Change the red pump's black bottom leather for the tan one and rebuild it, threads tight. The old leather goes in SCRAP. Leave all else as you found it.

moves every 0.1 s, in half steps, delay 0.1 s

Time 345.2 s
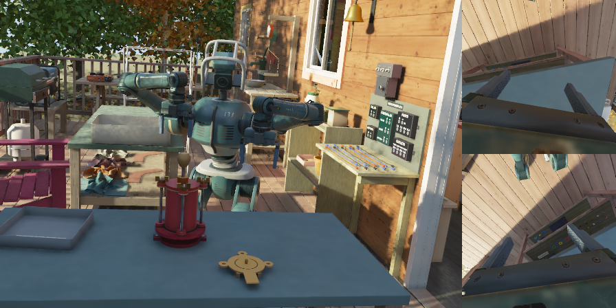C514 R451592695499600499596501472110e394550743 L533605648500600500596500473110e586563699

hold
R500496500 L500496500
R500484500e500484500 L500484500e500484500
R500470500e500468500 L500470500e500468500
R500458500e500458500 L500458500e500458500
R500450500e502456500 L500448500e498456500
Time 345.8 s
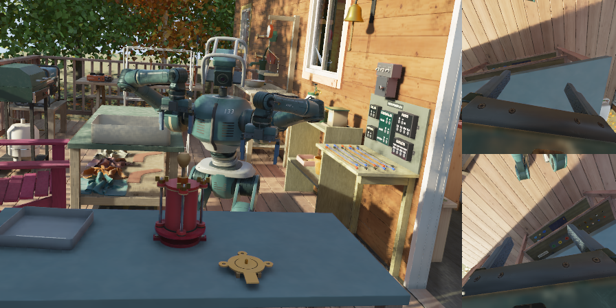C514 R451588695499600499596501472110e394547743 L533600648500600500596500473110e586559699

R502450500e502456500 L500448500e498456500
R500458500e500458500 L500458500e500458500
R500458500e500458500 L500460500e500458500
R500458500e500458500 L500460500e500458500
R500458500e500458500 L500460500e500460500
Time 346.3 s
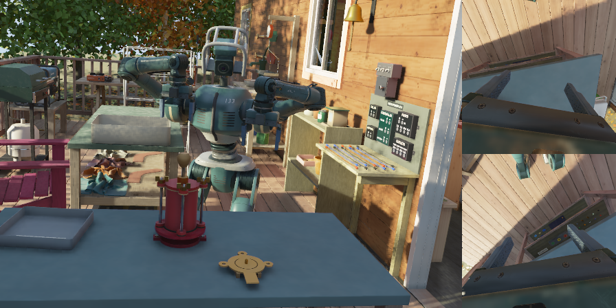C514 R451574695499600499596500472110e394535743 L533587648500600500596500473110e585547699

R500460500e500460500 L500460500e500460500
R500464500e500462500 L500462500e500460500
R500466500e498462500 L500466500e500462500
R500474500e496466498 L500474500e502466500
Re496482500 L500488500
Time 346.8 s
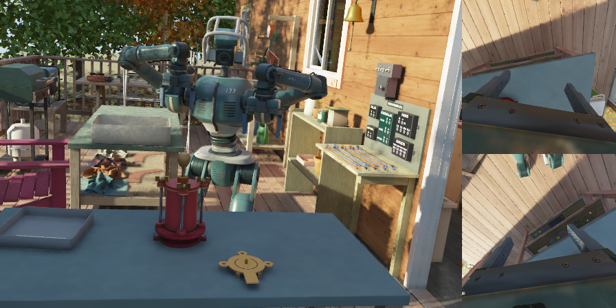C514 R451564695499600499596500472110e394524743 L533577648500600500596500473110e585536699

hold
hold
hold
hold
R500498500
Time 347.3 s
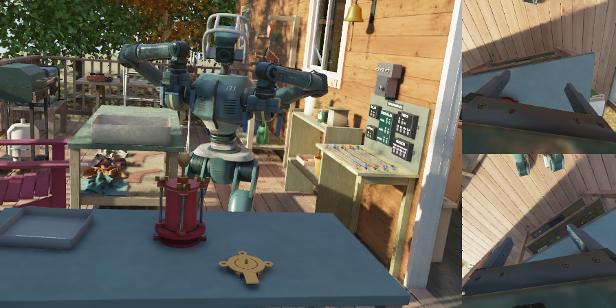C514 R451564695499600499596500472110e394521743 L533576648500600500596500473110e586534699

L500498498498500500500
L498496496496498500500
L495494490490496499500
L493490485484494499500
L490484481478492500500
L488476477472492500500e503482510
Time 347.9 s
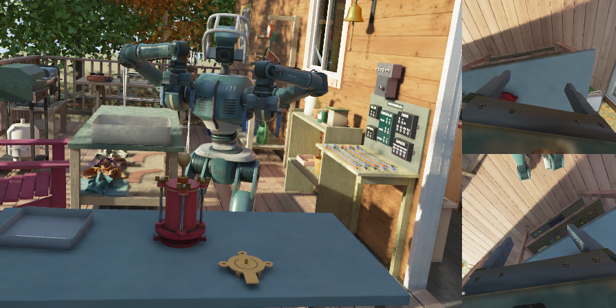C514 R451563695499600499596501472110e394521743 L532575646501600493597497476110e586533700

L484470473468492501500e503478512
L479460470462490503500e503480512
L475452466457490508500e505478516
L467446467453492512500e506476518
L459444467453498514500e505480516
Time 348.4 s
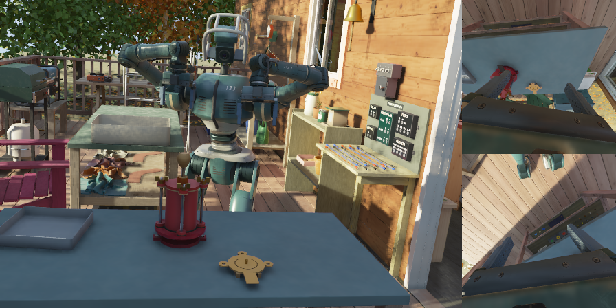C514 R451564695499600499596501472110e394521743 L527565638500592460599494486110e587527703

L455452468457502518500e505486512
L451468468464508521500e505494508
L449480470470512525500e504502502
L447486473474516524500e504506500
L444488477476520524500e504508498
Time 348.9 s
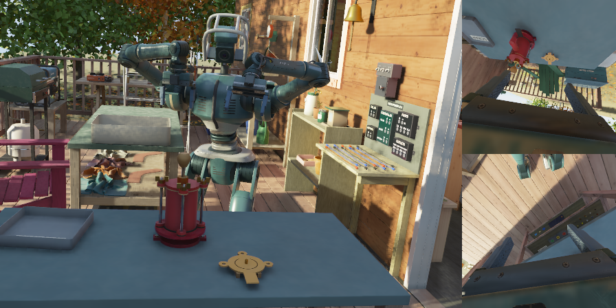C514 R451563695499600499596501472110e394521743 L514554629484569430598506483110e587524705

L438488483476524526500e504508498
L435488492478526526500e504508498
L434490502480530526500e504510496
L435496510482534528500e503514494
L441510513488536527500e503518492
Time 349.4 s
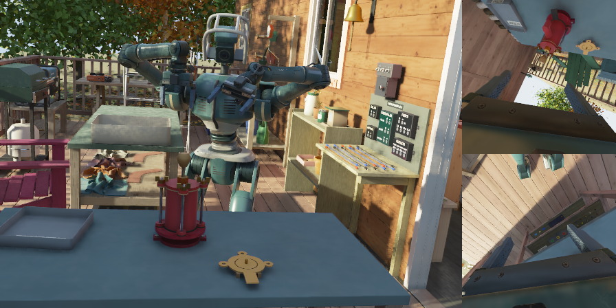C514 R451563695499600499596501472110e394521743 L497551625453546425588522458110e588526704

L447520515492536525500e501524488
L453526518492536525500e503528488
L458530528494538525500
L463530537496540524500
L470530547496542524500
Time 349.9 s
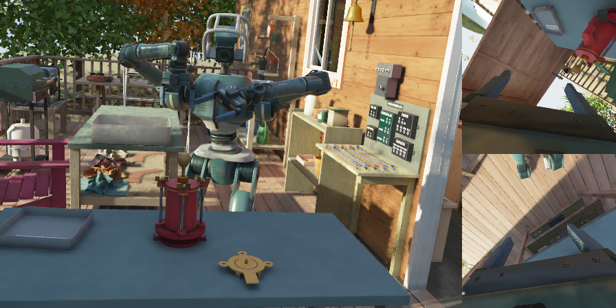C514 R451563695499600499596501472110e394521743 L483557630421524444561536429110e588533701

L479532556496544524500e501528490
L486526566492546523500
L496510571467548513500
L502484572432548502500e508514501
L507466578407548498500e510512503
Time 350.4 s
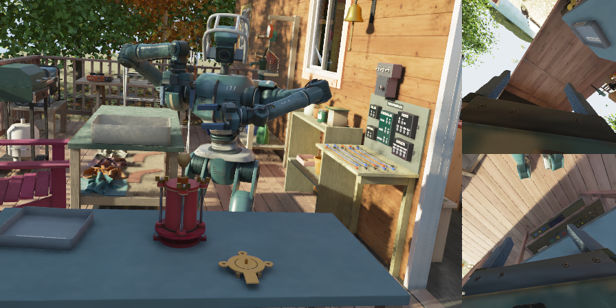C514 R451563695499600499596501472110e394521743 L477564646402503481519532407110e589540699

L512462587400550501500e515510507
L520472593400552503500e515506509
L530490590402552503500e513502509
L541506579406552500500e515506509
L550520566409552498500e515508509
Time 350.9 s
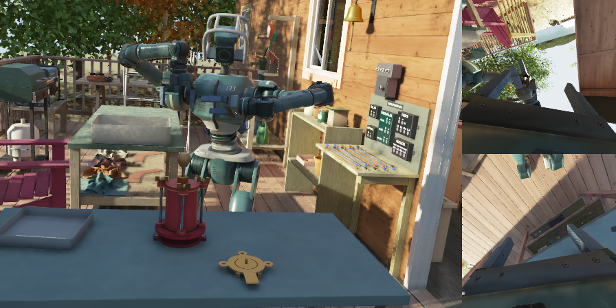C514 R451563695499600499596500472110e394521743 L482557669404508526474445421110e593542701

L557532551413550494500e513504509
L563540535417548491500e513506509
L568542520423546489500e513506509
L573544504431544486500e513506509
L574542492436542484500e511506507
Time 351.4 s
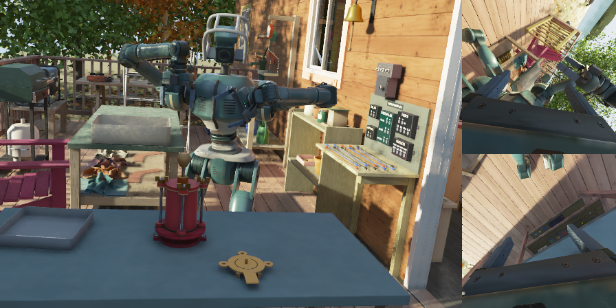C514 R451563695499600499596500472110e394521743 L498565682424546546449414502110e597544704

L577538481440540479500e511502509
L578532475446536477500e511502509
L578524469452532476500e511504509
L577518465458528476500e509504507
L575512465462526475500e509504507
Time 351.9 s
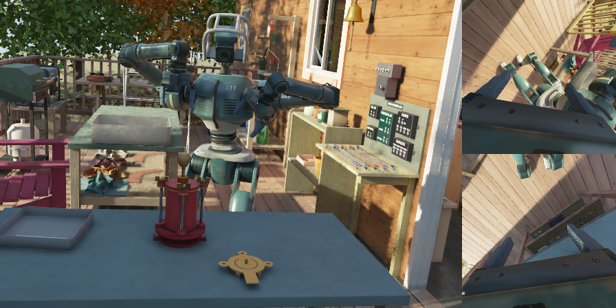C514 R451563695499600499596500472110e394521743 L519575677453582533446443563110e601546706

L573506467468522475500e509504507
L570500470472518474500e507504505
L564496470476516474500e504504504
L558494475480512478500
L552492479484510479500
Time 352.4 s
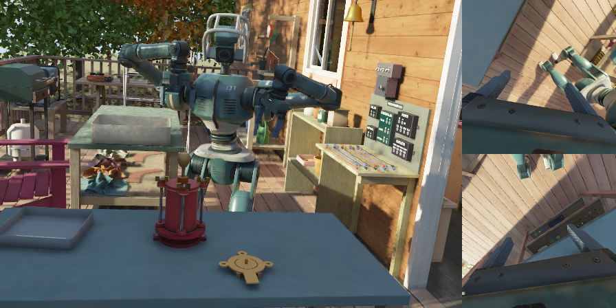C514 R451563695499600499596500472110e394521743 L539576668480597513452479585110e603547708

L547490482486508481500
L539492485489506485500
L531492489491504487500e504504504
L526494494493502491500e502508500
L518496494497502492500
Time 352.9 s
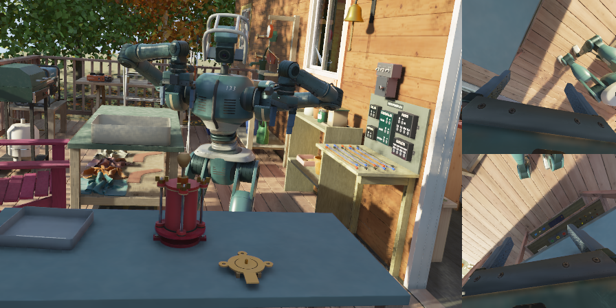C514 R451563695499600499596500472110e394521743 L551574664497600502457497590110e604547710

L510498497
hold
L500500500498500500500
hold
hold
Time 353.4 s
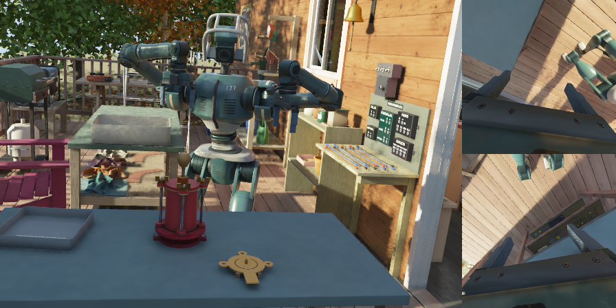C514 R451563695499600499596501472110e394521743 L554573663500600500457500590110e604547710

B502500500
B508499501
L500500498 B518498503
B528497505
B537496507
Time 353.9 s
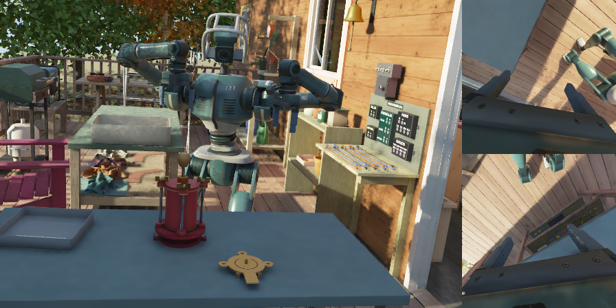C514 R450563692499600499596501473110e392521739 L553573660500600499457500590110e603547707

B545495509
B552495510
B558494510
B562494511
B565493512
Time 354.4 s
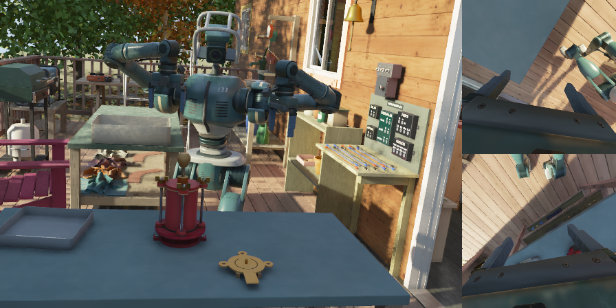C514 R444563666499600499597501476110e385521711 L548573638500600500454500589110e597547686

B567493512
B567493512
B565494512
B562494511
B557494510
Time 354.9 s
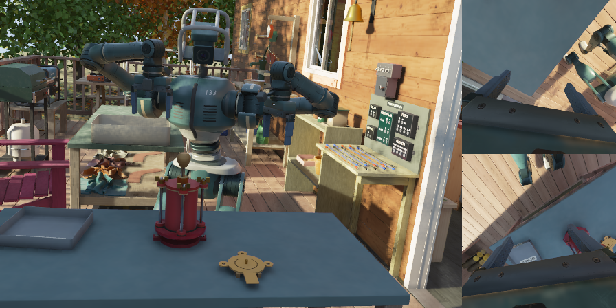C514 R436563629499600499598500480110e375521672 L541573606500600500450500587110e588547657

B551495509
B545496508
B537496507
B528497505
B518498503
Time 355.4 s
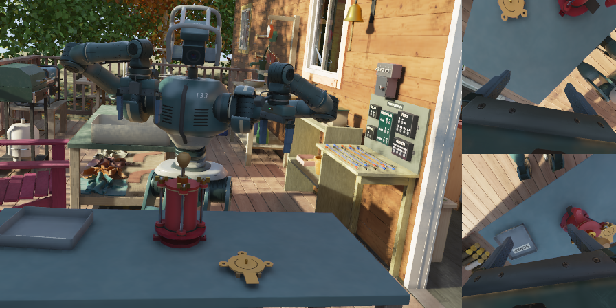C514 R432564601499600499599501484110e369521642 L538573581500600500447500585110e582547634

B508499502
hold
hold
hold
hold
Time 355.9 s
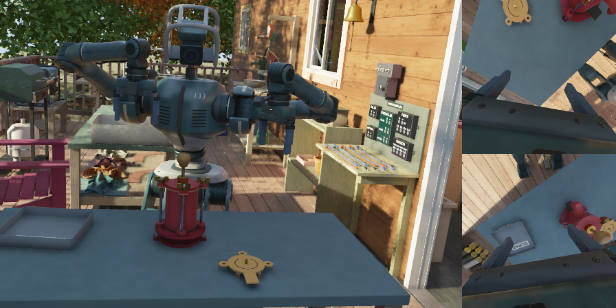C514 R431563597499600499599501484110e368521637 L537573578500600500446500584110e582547631

R493504489500506500460 L486500497500500500460
R486506477500514500460 L468500497500500500460
R474510460500526500460 L441500491500500500460e473480472
R465514447500534500460 L419500489500500500460e460472461
R461516441500538500460 L405500488500500500460e450472454
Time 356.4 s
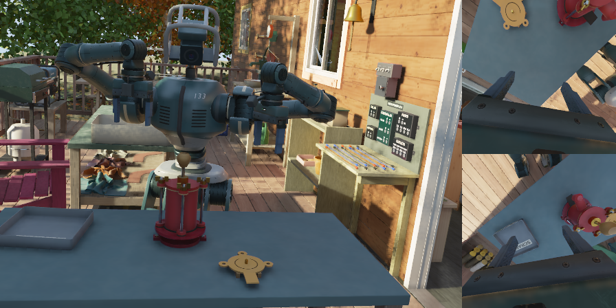C514 R428565592499600499596500473086e368522636 L530573577500600500446500584090e578545627

R461516441500538500460 L400500487500500500460
R463516439500538500460 L402500486500500500460
R461516439500538500463 L402500486500500500460
R461514441500538500500 L405500488
R463516441500538500500 L411500490
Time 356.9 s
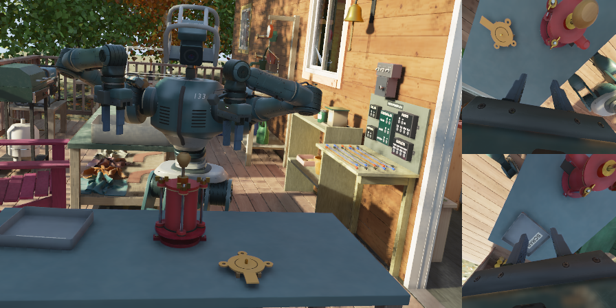C514 R417569575500600500581500441041e370526633 L503573573501600500446500584045e562539614

R463516441498536500500 L435500492500500502500
R465516443498534500500 L459500494
R472510456500528500500 L482500498
R481506472500518500500
R491504487498510500500
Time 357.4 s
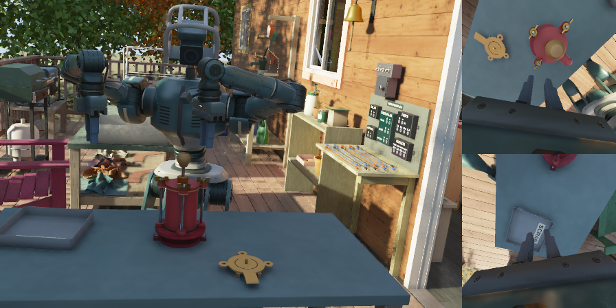C514 R407573561500600501557500418022e376530627 L488573571500600500446500584023e550537607

L500500500
R500500500
hold
L502502500
L500514496
L499530494
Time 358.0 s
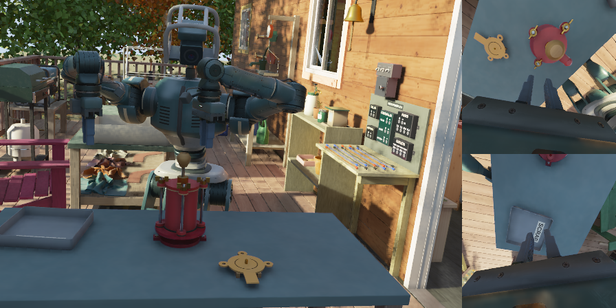C514 R406573559500600500553500415022e377531627 L488573571500600500446500584023e550538607

L497558492e508520497
L497580492498500502500e512528497
L500584496
L500574500
L500554500
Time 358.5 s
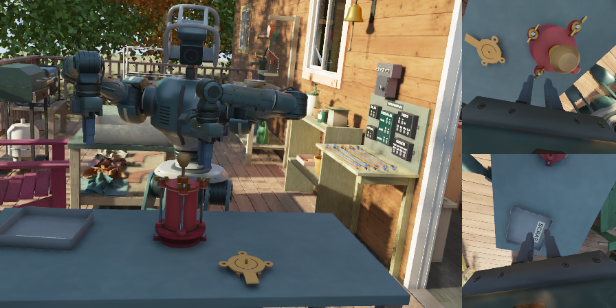C514 R406573559500600500553500415022e377531627 L487590569499600500447500584023e552544606

L500532500500492500500
L500514500500456500500
L500504500500420500500
L500500500500404500500
L500500498500398500500
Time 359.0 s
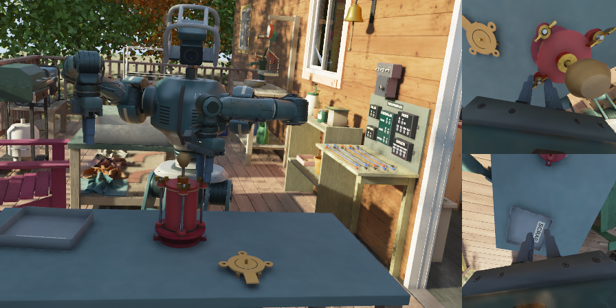C514 R406573559500600500553500415022e377531627 L487598569499600500423500564023e553548606

L500500498500398500497e498486502
L500500498500406500496
L500500498500440500500
L500500500500478500500
hold
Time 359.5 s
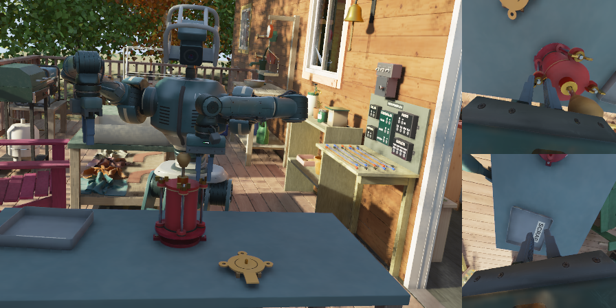C514 R406573559500600500553500415022e377531627 L487598569499600500401499487020e553545606

hold
hold
L502500500500500500503
hold
L500500500
hold
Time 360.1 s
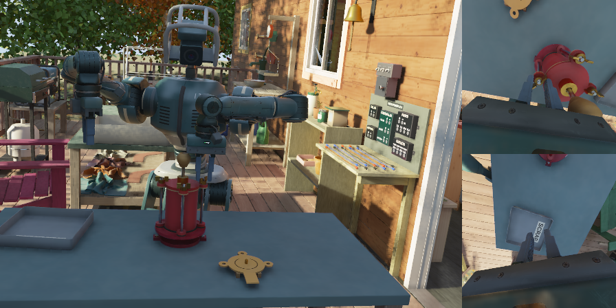C514 R406573559500600500553500415022e377531627 L487598569499600499401499485023e553545606

hold
hold
L500500500500500500522
hold
hold
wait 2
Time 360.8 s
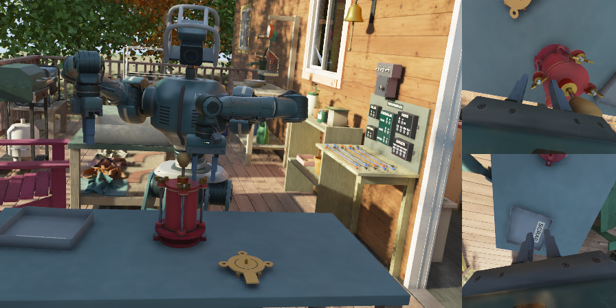C514 R406573559500600500553500415022e377531627 L487598569499600499401499485045e553545606

hold
L504500498
L510500495
L515500487
L516500477
L524500474
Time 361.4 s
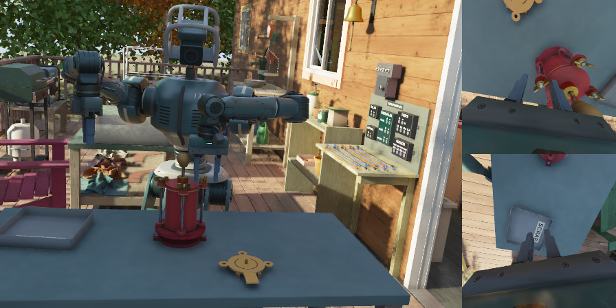C514 R406573559500600500553500415022e377531627 L490598567499600499401499485045e554546607

L539500483
L546498502
L541500531
L520500550
L495498559
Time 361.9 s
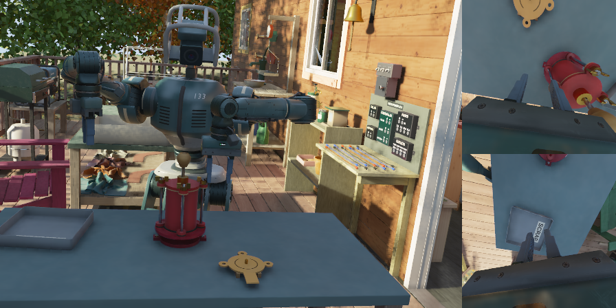C514 R406573559500600500553500415022e377531627 L499598568499600499401499485045e560547610

L472498547
L456500524
L453500494
L461500467
L482500449
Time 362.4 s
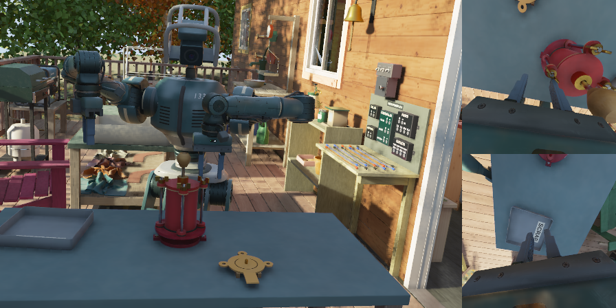C514 R406573559500600500553500415022e377531627 L491598574499600499401499485045e558546609

L509500443
L532500455
L546500480e521494512
L545500510e536496521
L534500539
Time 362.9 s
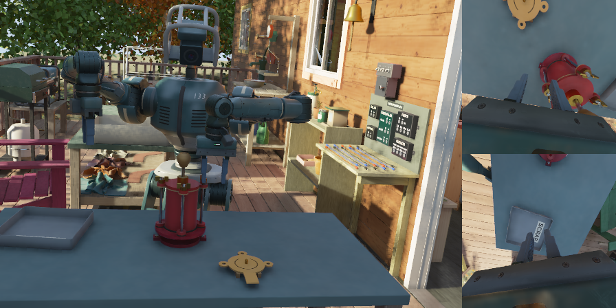C514 R406573559500600500553500415022e377531627 L496598564499600500401499485045e556546608

L513500555
L487498557
L463500541
L451500512
L456500484
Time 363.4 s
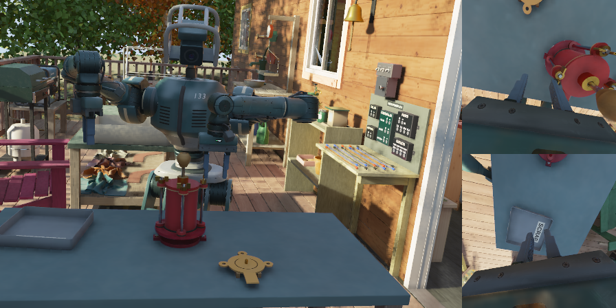C514 R406573559500600500553500415022e377531627 L494598576499600499401499484044e562546611

L468500459
L491500445
L519500442
L539500462
L548500494
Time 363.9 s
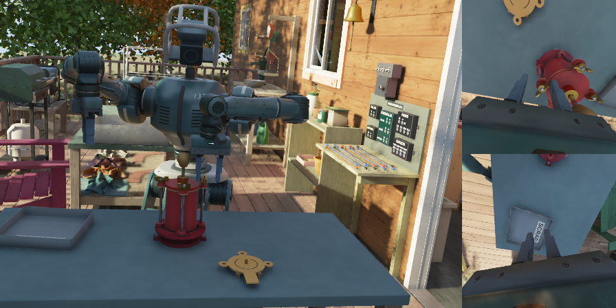C514 R406573559500600500553500415022e377531627 L492597564499600500401499485045e554546607

L542498522
L528498546
L503500556e526494518
L476500552e502488504
L459500532
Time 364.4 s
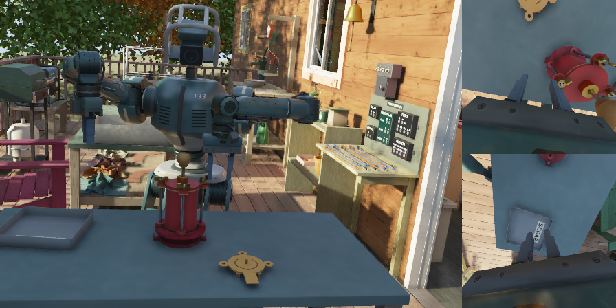C514 R406573559500600500553500415022e377531627 L498597573499600499401499485045e563546612

L452500502
L461500485
L476500480
L487500485
L485500493
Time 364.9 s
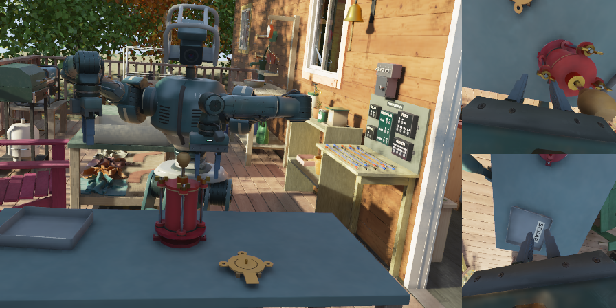C514 R406573559500600500553500415022e376531627 L489597573499600500401499485045e556545608

L487498491
L496498480
L502500478
hold
hold
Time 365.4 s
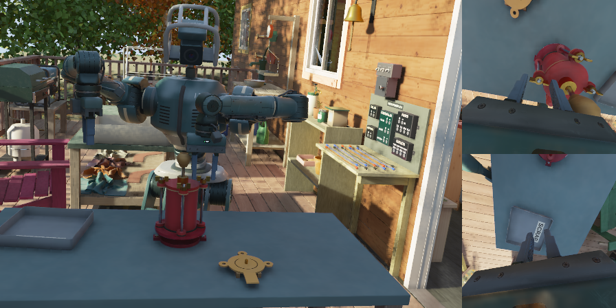C514 R406573559500600500553500415022e376531627 L487597569499600500401499485045e553545606

L500500500500500500460
L500500500500500500460
L500500500500500500460
L500500500500500500490
L500500500500498500490
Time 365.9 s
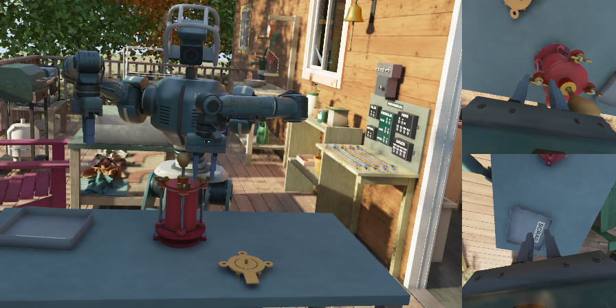C514 R406573559500600500553500415022e376531627 L487597569499600500401499485037e553545606

L500498500500488500490
L500498500500478500500
L500496500500474500500
L500498500500472500500
L500498500500470500500
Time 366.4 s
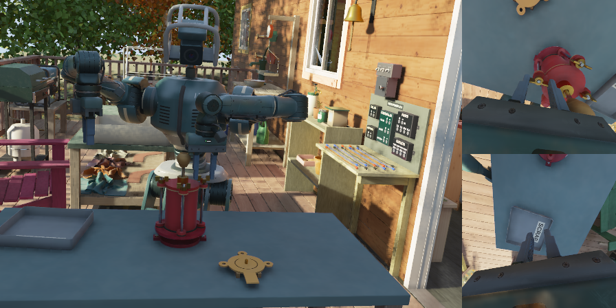C514 R406573559500600500553500415022e376531627 L487597569499600499405499469037e553545606

L500498500500472500500
L500498500500472500500
L500498500500474500500
L500498500500484500500
hold
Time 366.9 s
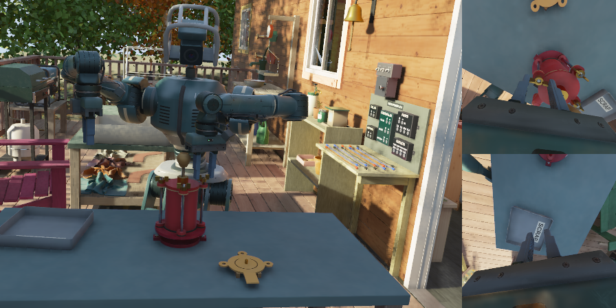C514 R406573559500600500553500415022e376531627 L487596569499600499416499445037e553544607

hold
R514500501 L500484500
R532500503 L502468502500502500500
R561500507 L509460507500510500500
R583498511e541488490 L519462514500520500500
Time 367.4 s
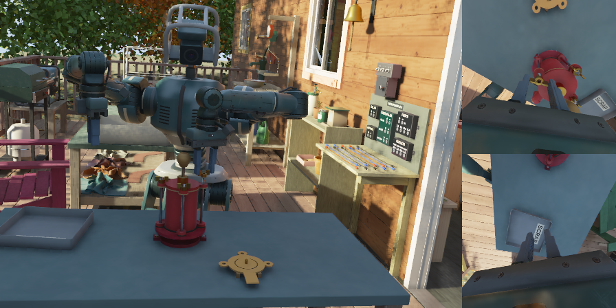C514 R411573559500600500553500415022e378530626 L488592569499600499416499446037e553543607

R597498512e553488487 L528478520500528498500
R601498511e559492485 L532496523500534500500
R601500511 L534504525502536500500
R599500511 L535506527502536500500
R595500512502498500500 L535506527500536500500e536502525
